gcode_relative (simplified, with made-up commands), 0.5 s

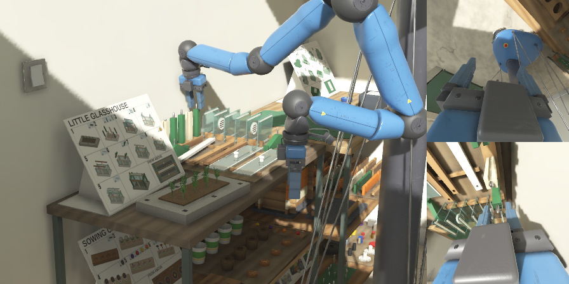R 551 -581 160, -11 -23 -97, 91 -42 0, 34. L 211 251 134, 0 0 -100, 0 -100 0, 94. Base. Camera 301 1917 734, 7 -96 -28, -100 -7 1

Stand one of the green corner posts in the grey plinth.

T1 G91 G1 X0.3 Y0.0 Z-24.8
